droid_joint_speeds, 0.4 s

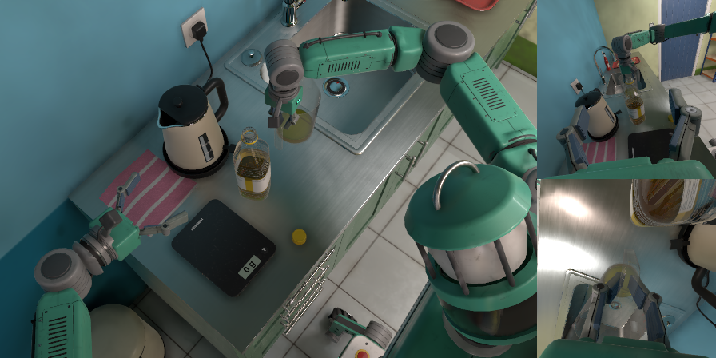R joints 88 40 94 88 -92 -93 -51, 574 -275 167, 0 -1 -100, 99 14 0, 9. L joints 108 37 64 79 13 -54 82, 593 90 354, -6 -98 -17, -100 6 0, 108. Torso joints 435. Base. Camera 184 277 1182, 29 -35 -89, -81 -59 -2

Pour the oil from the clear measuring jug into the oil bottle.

[0.13, -0.05, 0.03, -0.08, 0.08, -0.13, 0.16, 1.00, 0.00, 0.00, 0.00, 0.00, 0.00, 0.00, -0.01, 0.07, 0.003, 0.000, 0.000, 0.000]
